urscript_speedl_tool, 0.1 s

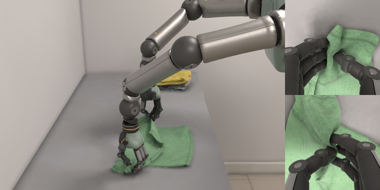R 19 690 1659, 2 100 0, 94 -2 35, 0, tips 0 -4 142, 23 2 144, 0 13 148, -23 2 144. L -60 746 1321, 0 100 1, -90 -1 43, 8, tips 0 11 141, 23 -16 145, 0 -15 144, -23 -16 144. Base. Camera 763, -1 33 94, 100 3 0

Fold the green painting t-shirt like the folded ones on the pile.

speedl(in_tool([0.000, 0.000, 0.000, 0.00, 0.00, 0.00]), a=5) # right
rq_move(255) # right
set_thumb([0.000, 0.000, 0.000]) # right
set_index([0.000, 0.000, 0.000]) # right
set_middle([0.000, 0.000, 0.000]) # right
set_ring([0.000, 0.000, 0.000]) # right
speedl(in_tool([0.000, 0.005, 0.004, 0.00, 0.00, 0.00]), a=5) # left
rq_move(249) # left
set_thumb([0.000, 0.000, 0.000]) # left
set_index([0.000, 0.000, 0.000]) # left
set_middle([0.000, 0.018, 0.001]) # left
set_ring([0.000, 0.000, 0.000]) # left
set_base([0.000, 0.000, 0.00])
